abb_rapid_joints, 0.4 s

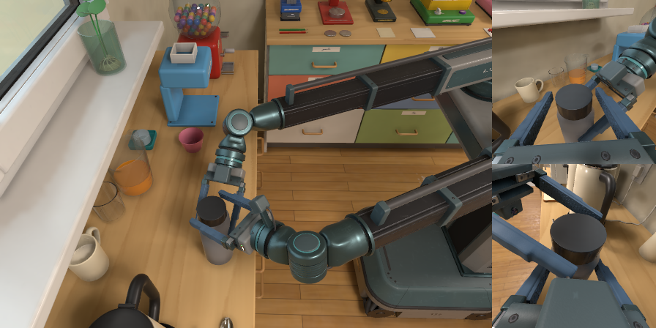R joints -22 189 212 51 -61 -68, 843 321 927, 20 81 -56, 97 -24 0, 68. L joints 25 128 145 72 -63 99, 845 319 991, 77 -57 -28, -60 -80 1, 79. Torso joints 571. Camera 745 703 1573, 4 -66 -75, -100 -3 -2
T_ROB_R: MoveAbsJ [-21.9,188.8,212.3,50.6,-60.8,-68.1], vmax, fine, tool0;
T_ROB_R: g_MoveTo 68.3;
T_ROB_L: MoveAbsJ [24.9,128.4,145.1,71.5,-62.8,99.0], vmax, fine, tool0;
T_ROB_L: g_MoveTo 78.6;
Set_torso [570.8];

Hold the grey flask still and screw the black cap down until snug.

T_ROB_R: MoveAbsJ [-21.8,189.0,212.4,50.8,-60.9,-68.2], vmax, fine, tool0;
T_ROB_R: g_MoveTo 58.8;
T_ROB_L: MoveAbsJ [21.2,101.4,117.8,65.9,-42.7,107.9], vmax, fine, tool0;
T_ROB_L: g_MoveTo 72.6;
